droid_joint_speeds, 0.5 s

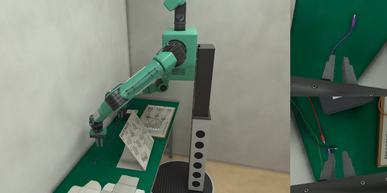R joints 15 2 -23 74 9 -87 -65, 540 -124 87, 0 0 -100, -100 6 0, 16. L joints 56 35 -103 69 71 -51 -36, 571 281 80, 0 0 -100, 98 18 0, 16. Torso joints 896. Base. Camera 12 1428 990, 18 -90 -41, -98 -18 -3

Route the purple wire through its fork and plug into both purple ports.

[0.21, -0.15, -0.04, -0.48, -0.04, 0.22, 0.02, 0.85, -0.08, 0.08, 0.07, -0.31, 0.24, 0.11, -0.43, 0.85, -0.001, 0.000, 0.000, 0.000]
